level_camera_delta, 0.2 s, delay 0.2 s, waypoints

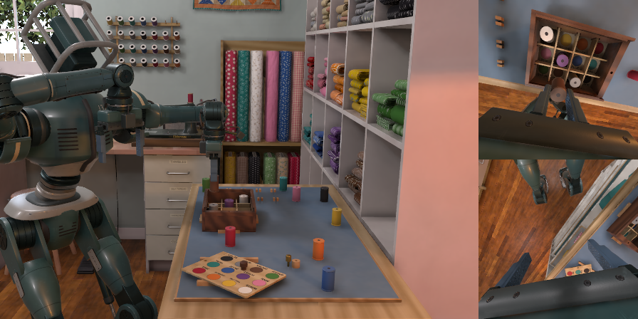R -309 293 1342, 0 100 0, 66 0 75, 110. L -74 415 1597, 1 100 0, 2 0 -100, 29. Base. Camera 560, 0 22 98, 100 -1 0

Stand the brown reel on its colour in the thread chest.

R500499500 L500515500500500500471 B500500500
